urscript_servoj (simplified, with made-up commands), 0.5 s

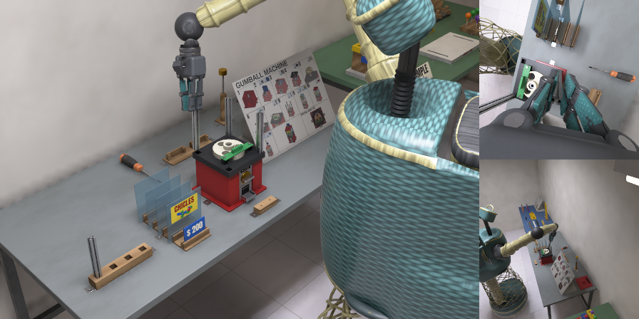R joints 140 39 32 103 -36 -63 -43, 703 -227 299, -14 27 -95, 93 -29 -22, 15. Torso joints 596. Base. Camera -139 1202 1191, 36 -75 -55, -90 -43 0
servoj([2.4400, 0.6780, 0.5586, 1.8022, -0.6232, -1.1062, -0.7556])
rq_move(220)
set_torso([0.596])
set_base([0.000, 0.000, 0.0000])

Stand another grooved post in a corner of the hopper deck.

servoj([2.4394, 0.6852, 0.5499, 1.8116, -0.6303, -1.0975, -0.7582])
rq_move(255)
set_base([0.000, 0.000, 0.0003])
